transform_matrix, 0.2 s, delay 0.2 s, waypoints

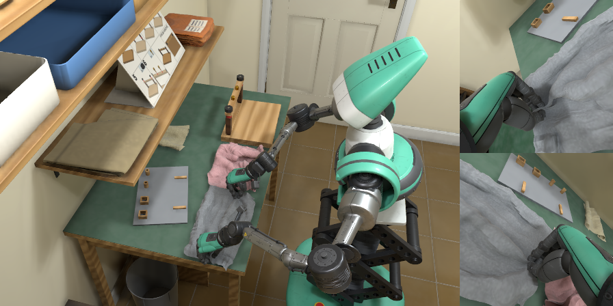R 490 45 17, 3 1 -100, 100 0 3, 0, tips 15 33 124, 21 45 124, 4 44 124, -13 47 121, -27 49 109. L 511 330 16, 2 0 -100, -100 2 -2, 0, tips 15 -32 124, 21 -47 124, 4 -48 125, -12 -47 122, -28 -49 110. Base. Camera 238 1164 1286, 17 -72 -67, -97 -24 0
right matrix: 0.004 0.999 0.032 0.490 1.000 -0.004 0.009 0.045 0.009 0.032 -0.999 0.017; gripper: 0.000; thumb: 0.015 0.033 0.124; index: 0.021 0.045 0.124; middle: 0.004 0.044 0.124; ring: -0.013 0.047 0.121; little: -0.027 0.049 0.109
left matrix: -0.018 -1.000 0.022 0.511 -1.000 0.018 0.004 0.330 -0.005 -0.022 -1.000 0.016; gripper: 0.000; thumb: 0.015 -0.032 0.124; index: 0.021 -0.047 0.124; middle: 0.004 -0.048 0.125; ring: -0.012 -0.047 0.122; little: -0.028 -0.049 0.110
base: 0.000 0.000 0.000

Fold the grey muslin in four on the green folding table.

right matrix: -0.005 0.999 0.037 0.490 1.000 0.004 0.010 0.044 0.009 0.037 -0.999 0.037; thumb: 0.017 0.051 0.118; index: 0.020 0.037 0.120; middle: 0.005 0.042 0.123; ring: -0.012 0.047 0.121
left matrix: -0.017 -1.000 0.025 0.508 -1.000 0.017 0.004 0.331 -0.005 -0.025 -1.000 0.034; thumb: 0.017 -0.053 0.117; index: 0.020 -0.036 0.120; middle: 0.005 -0.041 0.122; ring: -0.012 -0.048 0.122
base: 0.000 0.001 0.000
